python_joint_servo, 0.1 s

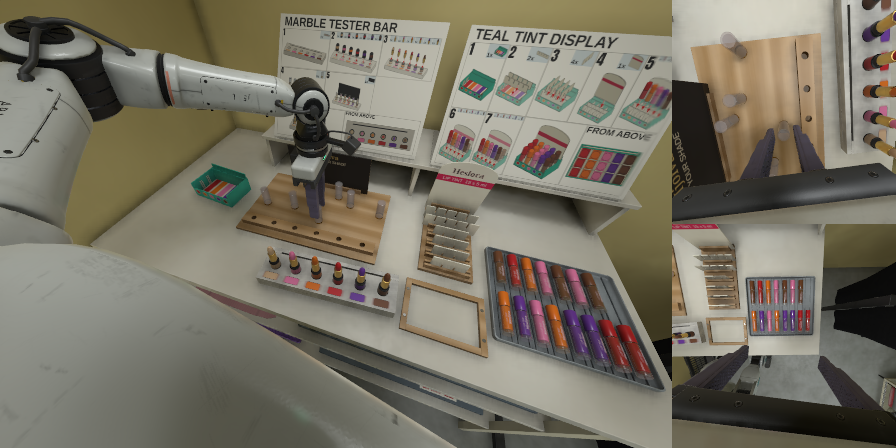R joints 124 58 -99 100 -68 107 -136, 420 -310 1131, 0 0 -100, 0 -100 0, 128. L joints 105 49 -116 96 -81 75 -33, 486 276 911, 0 0 -100, -97 -23 0, 34. Torso joints 369. Base. Head 28 49. Camera 139 36 1335, 57 31 -76, 47 -88 0
right.servo_j([2.172, 1.010, -1.720, 1.738, -1.189, 1.871, -2.378])
right.gripper.move(0.128)
left.servo_j([1.838, 0.850, -2.018, 1.671, -1.414, 1.316, -0.578])
left.gripper.move(0.034)
torso.move(0.369)
base.move(0.000, 0.000, 0.000)
head.move(0.489, 0.862)

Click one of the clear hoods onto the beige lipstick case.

left.servo_j([1.804, 0.846, -2.026, 1.668, -1.438, 1.282, -0.572])
